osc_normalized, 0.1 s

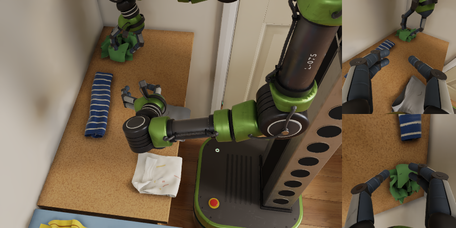R 544 -195 847, 32 12 -94, 95 -1 32, 40, tips 0 -29 145, 12 28 146, -12 28 147. L 446 35 900, 53 -76 -37, -83 -56 -4, 40, tips 0 29 146, 12 -28 146, -12 -28 147. Base. Camera 229 659 1697, 10 -56 -82, -99 -14 -3

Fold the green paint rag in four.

[0.022, -0.019, -0.053, -0.006, 0.010, -0.002, 0.36, 0.000, 0.000, 0.000, 0.000, 0.000, 0.000, 0.000, 0.000, 0.000, 0.000, 0.000, 0.000, 0.000, 0.000, 0.000, 0.37, 0.000, 0.000, 0.000, 0.000, 0.000, 0.000, 0.000, 0.000, 0.000, 0.000, 0.000, 0.000]
